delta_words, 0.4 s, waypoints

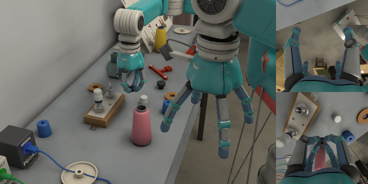R -28 493 830, 0 100 1, 88 0 -47, 18, tips 0 -15 122, 16 0 121, 0 16 122, -16 0 122. L 113 315 413, 0 100 0, -13 0 99, 126, tips 0 73 123, 73 0 123, 0 -73 123, -73 0 123. Base. Camera 599, -1 52 85, 100 1 0

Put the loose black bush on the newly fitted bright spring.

R left 55 up 26 away 41 ccw 5 close 15t500509495i488500494m500485492r512500494 L right 0 B500500500
